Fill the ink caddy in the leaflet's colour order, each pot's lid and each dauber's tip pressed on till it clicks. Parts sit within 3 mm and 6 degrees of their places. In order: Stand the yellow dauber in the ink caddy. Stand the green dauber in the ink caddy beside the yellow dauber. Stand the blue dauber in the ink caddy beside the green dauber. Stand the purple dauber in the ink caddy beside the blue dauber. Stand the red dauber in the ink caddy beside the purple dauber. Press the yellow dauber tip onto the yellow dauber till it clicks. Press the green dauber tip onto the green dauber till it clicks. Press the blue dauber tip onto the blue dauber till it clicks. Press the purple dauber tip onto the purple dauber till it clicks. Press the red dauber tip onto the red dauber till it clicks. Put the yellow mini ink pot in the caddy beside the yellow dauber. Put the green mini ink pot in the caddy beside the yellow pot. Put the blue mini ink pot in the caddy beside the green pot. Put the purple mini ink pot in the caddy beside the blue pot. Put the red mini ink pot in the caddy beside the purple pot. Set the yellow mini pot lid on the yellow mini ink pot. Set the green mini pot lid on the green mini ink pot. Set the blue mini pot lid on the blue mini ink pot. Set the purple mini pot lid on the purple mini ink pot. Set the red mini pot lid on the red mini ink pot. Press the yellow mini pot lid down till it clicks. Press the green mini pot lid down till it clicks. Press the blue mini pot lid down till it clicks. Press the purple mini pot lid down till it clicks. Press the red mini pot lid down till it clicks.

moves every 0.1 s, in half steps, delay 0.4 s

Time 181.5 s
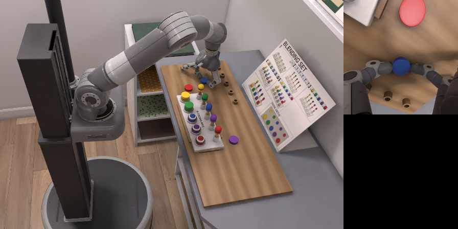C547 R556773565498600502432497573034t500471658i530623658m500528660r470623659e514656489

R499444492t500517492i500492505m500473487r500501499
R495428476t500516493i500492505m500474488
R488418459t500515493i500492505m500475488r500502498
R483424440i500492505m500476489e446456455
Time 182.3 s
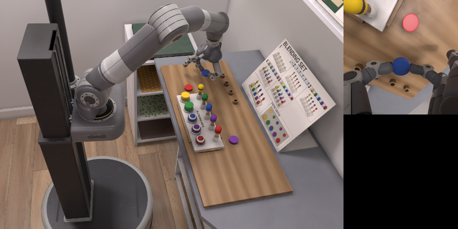C547 R554756560498600502431497573032t500472657i530604672m500527659r470603673e504646484

R474490403
R474498403
R474504403498498501500
R475514404
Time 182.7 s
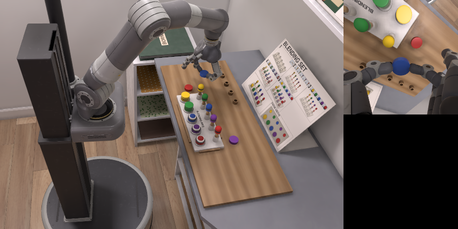C547 R550744542499600503431497573032t500472657i530597676m500527659r470602674e489637473

R476524406
R478534412e470494484
R481542424
R486544449
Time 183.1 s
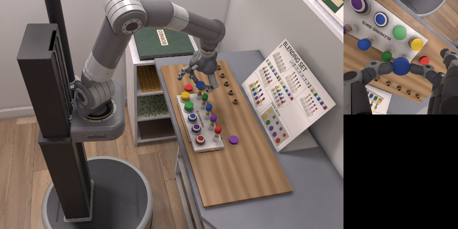C547 R544744520499600503431497572032t500472657i530594676m500527659r470602674e473630469

R492542473
R496530491m500479491r500506496
R499514498
R500504500
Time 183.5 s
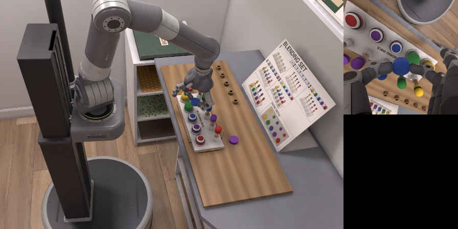C547 R539751501498600503431497572032t500472657i530594676m500527659r470602674e465628465

hold
R500500500
hold
R500500500
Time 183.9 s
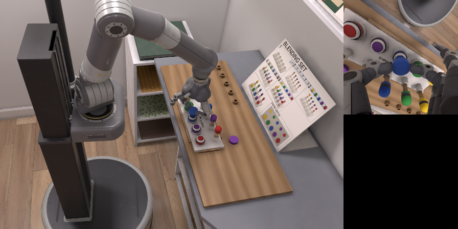C547 R538757498498600502431497572032t500472657i530594676m500527659r470602674e468629462

R502504499
R502508499
R502510499
R499510498
R499510498
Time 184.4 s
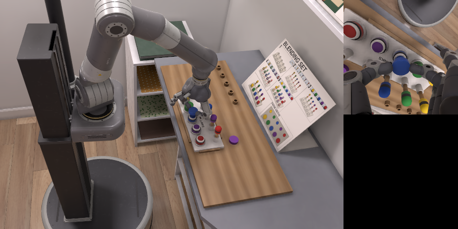C547 R538758498498600502431497572032t500472657i530594676m500527659r470603674e468629462

R500510500
R500510500
R500508500
R500508500
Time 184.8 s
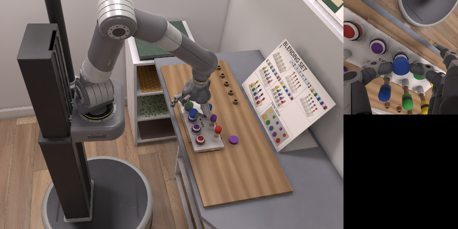C547 R538760498498600502431497572032t500472657i530594676m500527659r470603674e469630461

R500510500
R500510500
R500508500
R500508500
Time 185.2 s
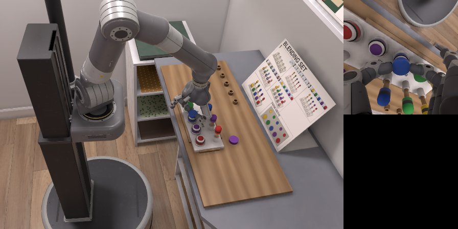C547 R539762498498600502431497572032t500472657i530594676m500527659r470603674e471631461

R500508500
R500506500
hold
hold
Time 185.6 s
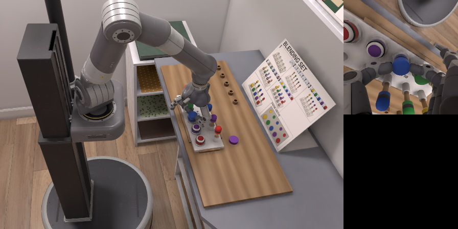C547 R539764498498600502431497572032t500472657i530594676m500527659r470603674e473632460

R500500500t500507497m500487495r500503498
Rt500501500m500498500r500501500
R500500500t500499500m500501500
Rt500497500m500502500
Rt500496500m500503500
R500498500r500499501
R500484500t500497500i500506497m500502500r500503498
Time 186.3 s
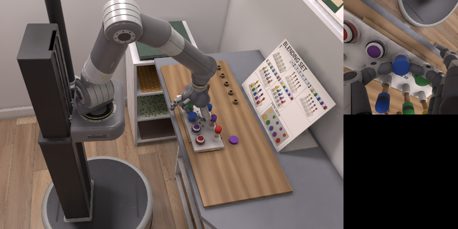C547 R539765498498600502431497572033t500471657i530594676m500528659r470602674e473632460

R502468499i500514493r500510493
R504448499500502500500i500520489r500513491
R510432494501504502500i500519488r500512492
R528424484501510502500t500499501i500516489r500516488
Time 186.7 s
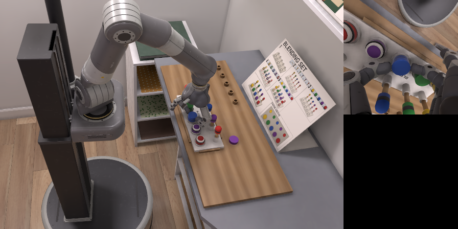C547 R538765498498600502431497572039t500468657i530594676m500531660r470603673e473632460

R546424475500518500500i500511491r500510492
R565440463500526500500i500507494r500509492
R578458458501530502500r500505496
R587480453501534502500i500502498r500504496
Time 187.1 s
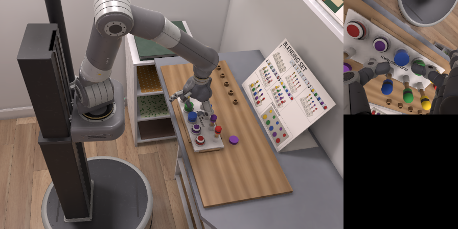C547 R540754497498600502432497573042t500467657i530612667m500532660r470612668e466629464

R589498452498536501500r500504496
R587514455497534499500i500501499r500502498
R586528455499532498500
R577546456499530498500
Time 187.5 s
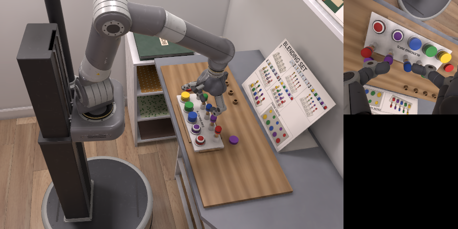C547 R553740490498600503446497584043t500466658i530623658m500532660r470621660e468630461

R565560463499526498500e564550470
R541570479499516498500
R518572491
R504556499
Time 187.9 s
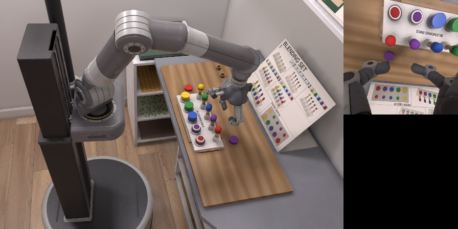C547 R572742480498600503469496595043t500466658i530624657m500532660r470625657e484638454

R498538501
R498518501
hold
R500500500
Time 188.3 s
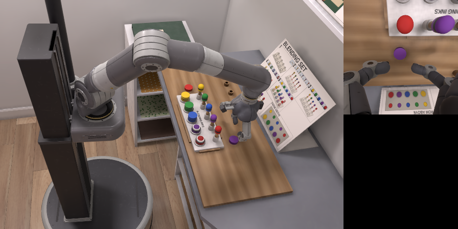C547 R582757474498600503482496598043t500466658i530624657m500532660r470624657e495648449

hold
R500506500t500498500m500502500
R498530501
R498556501
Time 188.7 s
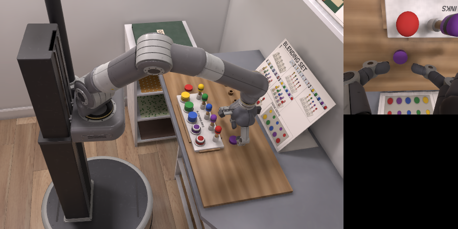C547 R582762475499600503482497598043t500466658i530624657m500532660r470624657e497649448

R500552500
R500532500
R500512500
hold
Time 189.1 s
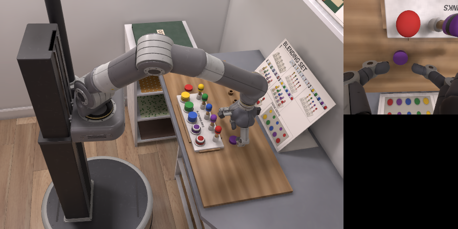C547 R582765475499600503482497598045t500465658i530624657m500533660r470624657e498650448

hold
hold
R500500500t500507500m500492500
R500502500t500501500i500500501m500497499
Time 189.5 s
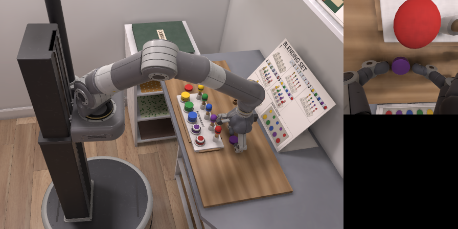C547 R581773475499600503482497598046t500464658i530624657m500534660r470624657e501653447

Rt500508497i500496504m500487495r500495504
Rt500505500i500501500m500495501r500501500
Rr500501499
Rt500506498i500499500m500492498r500500501
Rt500513494i500495504m500478488r500494505
